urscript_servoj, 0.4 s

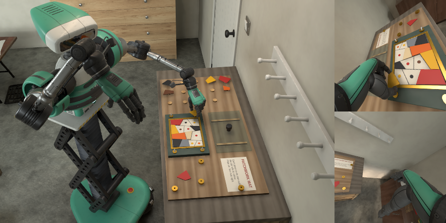R joints 124 44 -71 66 -99 104 -160, 508 -305 640, 0 0 -100, 100 0 0, 96, tips 15 -12 123, 21 106 124, 4 106 125, -13 107 122, -28 104 102. L joints 2 61 -10 101 72 -54 -22, 449 348 85, -1 1 -100, -85 53 1, 26, tips 15 -18 124, 15 -75 125, 6 -43 71, -10 -40 64, -21 -39 58. Torso joints 389. Base. Camera 1012 -924 1319, -38 65 -66, 88 47 -4
servoj([2.1708, 0.7664, -1.2403, 1.1488, -1.7354, 1.8164, -2.7883]) # right
rq_move(0) # right
set_thumb([0.015, -0.012, 0.123]) # right
set_index([0.021, 0.106, 0.124]) # right
set_middle([0.004, 0.106, 0.125]) # right
set_ring([-0.013, 0.107, 0.122]) # right
set_little([-0.028, 0.104, 0.102]) # right
servoj([0.0403, 1.0560, -0.1791, 1.7662, 1.2547, -0.9382, -0.3800]) # left
rq_move(186) # left
set_thumb([0.015, -0.018, 0.124]) # left
set_index([0.015, -0.075, 0.125]) # left
set_middle([0.006, -0.043, 0.071]) # left
set_ring([-0.010, -0.040, 0.064]) # left
set_little([-0.021, -0.039, 0.058]) # left
set_torso([0.389])
set_base([0.000, 0.000, 0.0000])

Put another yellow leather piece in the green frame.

servoj([0.4422, 0.7814, -0.4690, 1.5936, 1.2461, -1.1406, -0.6575]) # left
rq_move(192) # left
set_thumb([0.015, -0.019, 0.125]) # left
set_index([0.015, -0.073, 0.125]) # left
set_middle([0.006, -0.043, 0.072]) # left
set_ring([-0.010, -0.040, 0.063]) # left
set_base([0.000, 0.000, -0.0005])
